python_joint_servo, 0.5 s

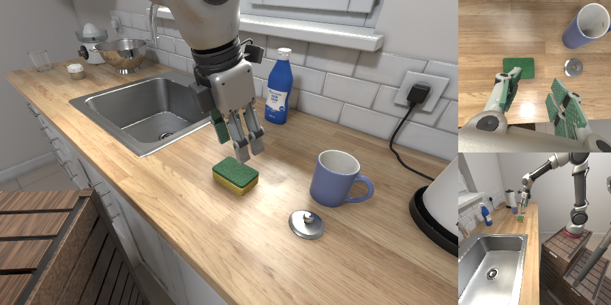R joints -33 11 110 0 44 5, 743 147 1064, 22 15 -96, 46 -89 -3, 55. Camera 708 -200 1297, 4 80 -60, 100 -5 0
arm.servo_j([-0.567, 0.188, 1.914, 0.008, 0.770, 0.090])
arm.gripper.move(0.055)

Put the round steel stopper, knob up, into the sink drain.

arm.servo_j([-0.342, 0.374, 1.777, 0.155, 0.655, -0.370])
arm.gripper.move(0.052)
